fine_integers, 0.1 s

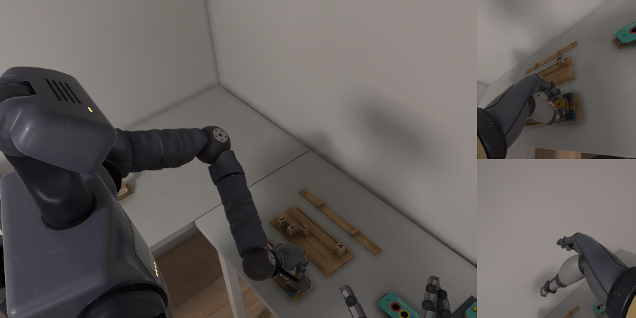R 418 -277 1305, 50 87 3, 85 -50 20, 96, tips 15 -12 123, 21 106 124, 4 106 125, -13 107 122, -28 104 102. L 442 54 869, 5 3 -100, -88 -48 -6, 17, tips 15 -28 125, 24 -60 125, 6 -60 125, -10 -43 56, -22 -42 51. Camera 145 -516 1878, 24 70 -67, 90 -42 -12
41782,-27685,130508,-15018,-10778,-17417,9600,1494,-1202,12307,2112,10563,12425,395,10632,12533,-1255,10667,12163,-2815,10435,10223,44228,5373,86936,-26580,15762,-448,1725,1460,-2791,12456,2420,-6031,12533,593,-6002,12548,-1041,-4263,5598,-2195,-4183,5122

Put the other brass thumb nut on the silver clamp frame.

41761,-27678,130516,-15023,-10778,-17421,9600,1492,-1200,12307,2112,10562,12425,393,10631,12533,-1256,10666,12164,-2815,10434,10224,44244,5356,86750,-26580,15768,-461,203,1571,-3739,12254,2307,-5455,12344,584,-5694,12438,-1064,-4275,5597,-2148,-4152,5155
